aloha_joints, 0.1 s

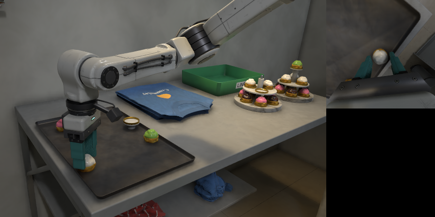R joints 3 51 -94 91 51 -88 63, 712 348 35, 0 0 -100, -45 89 0, 51. Torso joints 532. Base. Camera 196 718 410, 57 -74 -36, -78 -62 5
[0.060, 0.884, -1.634, 1.589, 0.885, -1.533, 1.100, 0.54, 0.532, 0.000, 0.000, 0.000]

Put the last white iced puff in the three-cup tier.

[0.056, 0.875, -1.639, 1.571, 0.875, -1.518, 1.093, 0.51, 0.532, 0.000, 0.000, 0.000]
